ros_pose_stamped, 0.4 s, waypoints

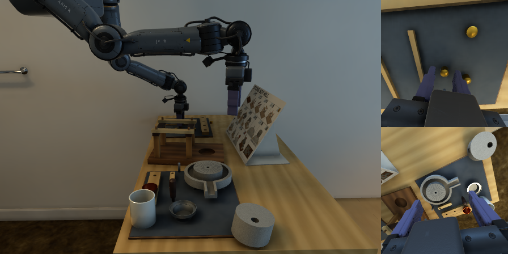R 631 -119 314, 0 0 -100, 0 -100 0, 94. L 280 512 39, 0 0 -100, 0 -100 0, 37. Base. Camera 700 -951 528, -23 92 -32, 97 24 -1
right_pose: {position: {x: 0.6308, y: -0.1194, z: 0.3138}, orientation: {x: 1.000, y: 0.000, z: 0.000, w: 0.000}}
right_gripper: {position: 0.0940}
left_pose: {position: {x: 0.2796, y: 0.5120, z: 0.0387}, orientation: {x: 1.000, y: -0.002, z: 0.000, w: 0.001}}
left_gripper: {position: 0.0371}
base: {forward: 0.0000, left: 0.0000, turn_left: 0.000}

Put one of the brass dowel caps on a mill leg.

left_pose: {position: {x: 0.2794, y: 0.5121, z: 0.0236}, orientation: {x: 1.000, y: -0.002, z: 0.000, w: 0.001}}
